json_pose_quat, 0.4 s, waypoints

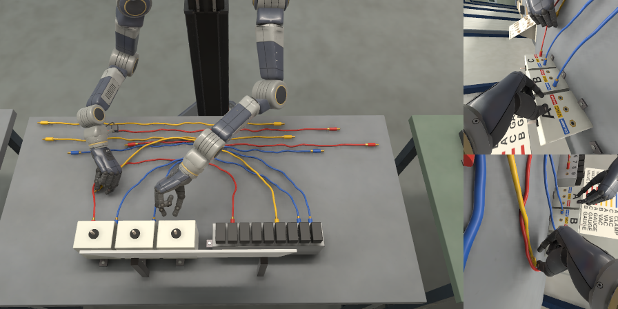R 561 -330 16, 64 -37 -67, 53 85 3, 8, tips 6 30 123, 15 63 125, 6 44 74, -10 40 66, -21 39 59. L 679 -94 114, 73 -3 -68, 0 100 -4, 7, tips 15 -31 124, 15 -63 126, 6 -44 74, -9 -40 66, -21 -39 59. Base. Camera 1076 81 1202, -47 1 -88, 1 100 0
{"right": {"position": [0.561, -0.330, 0.016], "rotation": [0.395, 0.256, 0.877, -0.098], "gripper": 0.008, "thumb": [0.006, 0.030, 0.123], "index": [0.015, 0.063, 0.125], "middle": [0.006, 0.044, 0.074], "ring": [-0.010, 0.040, 0.066], "little": [-0.021, 0.039, 0.059]}, "left": {"position": [0.679, -0.094, 0.114], "rotation": [0.401, -0.006, 0.916, -0.019], "gripper": 0.007, "thumb": [0.015, -0.031, 0.124], "index": [0.015, -0.063, 0.126], "middle": [0.006, -0.044, 0.074], "ring": [-0.009, -0.040, 0.066], "little": [-0.021, -0.039, 0.059]}, "base": [0.000, 0.000, 0.000]}

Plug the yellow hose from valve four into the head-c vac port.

{"right": {"position": [0.560, -0.329, 0.011], "rotation": [0.388, 0.258, 0.880, -0.094], "gripper": 0.009, "thumb": [0.031, 0.029, 0.124], "middle": [0.006, 0.043, 0.074]}, "left": {"rotation": [0.400, -0.006, 0.916, -0.019], "middle": [0.006, -0.043, 0.073], "ring": [-0.009, -0.041, 0.066]}}
